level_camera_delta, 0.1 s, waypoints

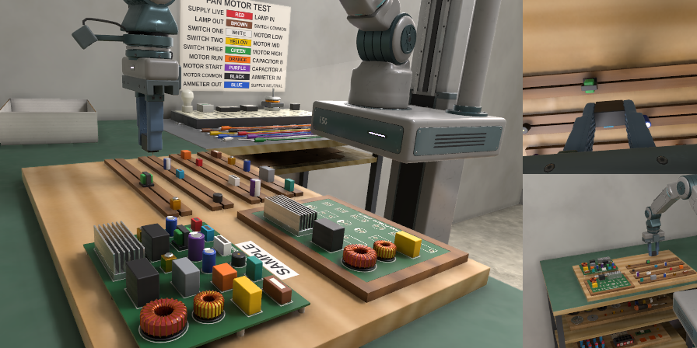R -164 124 613, 0 100 0, -57 0 82, 29. Camera 216, 2 26 96, 100 -6 0

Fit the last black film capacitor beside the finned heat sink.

R525494489500501500471
